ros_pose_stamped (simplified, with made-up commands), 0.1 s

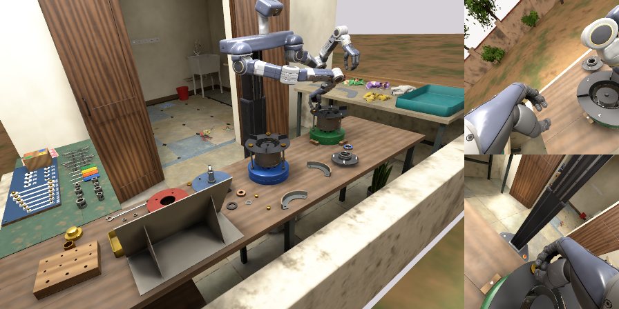R 337 146 221, -1 0 -100, -97 -22 1, 4, tips 15 36 124, 23 56 124, 6 56 125, -10 40 66, -21 39 59. L 371 414 425, 0 -1 -100, -100 10 0, 22, tips 15 -28 124, 24 -65 125, 6 -65 125, -10 -41 65, -22 -39 59. Base. Camera 1405 -1134 782, -76 45 -47, 55 83 -9
right_pose: {position: {x: 0.3370, y: 0.1461, z: 0.2209}, orientation: {x: 0.782, y: -0.623, z: -0.001, w: 0.004}}
right_gripper: {position: 0.0044}
right_thumb: {thumb_x: 0.0153, thumb_y: 0.0364, thumb_z: 0.1240}
right_index: {index_x: 0.0232, index_y: 0.0557, index_z: 0.1243}
right_middle: {middle_x: 0.0064, middle_y: 0.0559, middle_z: 0.1245}
right_ring: {ring_x: -0.0096, ring_y: 0.0402, ring_z: 0.0659}
right_little: {little_x: -0.0215, little_y: 0.0393, little_z: 0.0593}
left_pose: {position: {x: 0.3710, y: 0.4140, z: 0.4248}, orientation: {x: 0.672, y: -0.741, z: 0.001, w: 0.003}}
left_gripper: {position: 0.0222}
left_thumb: {thumb_x: 0.0155, thumb_y: -0.0281, thumb_z: 0.1244}
left_index: {index_x: 0.0238, index_y: -0.0652, index_z: 0.1253}
left_middle: {middle_x: 0.0063, middle_y: -0.0654, middle_z: 0.1254}
left_ring: {ring_x: -0.0099, ring_y: -0.0407, ring_z: 0.0654}
left_little: {little_x: -0.0215, little_y: -0.0386, little_z: 0.0591}
base: {forward: 0.0000, left: 0.0000, turn_left: 0.000}

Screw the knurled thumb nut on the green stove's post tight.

right_pose: {position: {x: 0.3392, y: 0.1443, z: 0.2135}, orientation: {x: 0.659, y: -0.752, z: 0.002, w: 0.002}}
right_gripper: {position: 0.0058}
right_thumb: {thumb_x: 0.0154, thumb_y: 0.0364, thumb_z: 0.1239}
right_index: {index_x: 0.0243, index_y: 0.0581, index_z: 0.1259}
right_middle: {middle_x: 0.0065, middle_y: 0.0576, middle_z: 0.1255}
right_ring: {ring_x: -0.0096, ring_y: 0.0402, ring_z: 0.0660}
right_little: {little_x: -0.0213, little_y: 0.0393, little_z: 0.0594}
left_pose: {position: {x: 0.3719, y: 0.4125, z: 0.4248}, orientation: {x: 0.671, y: -0.742, z: 0.000, w: 0.004}}
left_gripper: {position: 0.0220}
left_thumb: {thumb_x: 0.0155, thumb_y: -0.0281, thumb_z: 0.1237}
left_index: {index_x: 0.0236, index_y: -0.0660, index_z: 0.1252}
left_middle: {middle_x: 0.0063, middle_y: -0.0651, middle_z: 0.1250}
left_ring: {ring_x: -0.0099, ring_y: -0.0407, ring_z: 0.0652}
left_little: {little_x: -0.0213, little_y: -0.0386, little_z: 0.0590}
base: {forward: 0.0000, left: -0.0001, turn_left: 0.000}
